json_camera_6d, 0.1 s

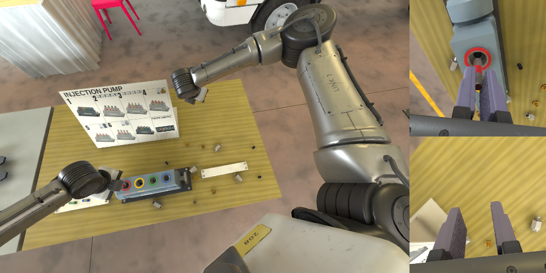R -26 -177 633, 21 -8 98, 91 39 -16, 33. L -319 176 546, -1 38 93, 25 -90 37, 10. Base. Camera 786, 0 -38 -93
{"right": {"position": [-0.026, -0.177, 0.633], "rotation": [0.368, -0.917, -0.150, 0.907, 0.390, -0.160], "gripper": 0.033}, "left": {"position": [-0.319, 0.176, 0.546], "rotation": [-0.969, -0.233, 0.086, 0.249, -0.897, 0.366], "gripper": 0.010}, "base": [0.000, 0.000, 0.000]}

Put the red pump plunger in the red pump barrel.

{"right": {"position": [-0.026, -0.177, 0.633], "rotation": [0.368, -0.917, -0.150, 0.907, 0.390, -0.160], "gripper": 0.033}, "left": {"position": [-0.319, 0.183, 0.562], "rotation": [-0.968, -0.234, 0.087, 0.249, -0.897, 0.365], "gripper": 0.000}, "base": [0.000, 0.000, 0.000]}
